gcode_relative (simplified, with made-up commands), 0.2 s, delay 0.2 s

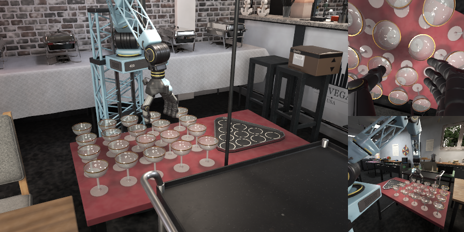R 675 -253 185, 0 0 -100, 0 100 0, 103, tips 0 -65 176, 30 62 178, 0 62 178, -30 62 178. Base. Camera 1633 -997 689, -70 61 -39, 66 75 -1

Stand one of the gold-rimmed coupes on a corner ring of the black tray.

G91 G1 X27.2 Y36.3 Z-4.6 A0.0 B0.0 C0.0 S102.7
